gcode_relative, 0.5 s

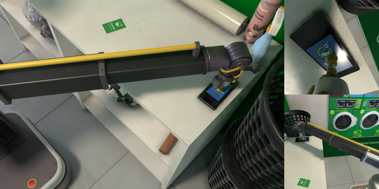R 659 788 921, 0 0 -100, 94 -33 0, 0. Camera 787 255 1727, -33 35 -88, 71 71 2

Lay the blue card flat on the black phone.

G91 G1 X0.0 Y0.2 Z-6.4 A-0.2 B0.1 C0.0 S0.0
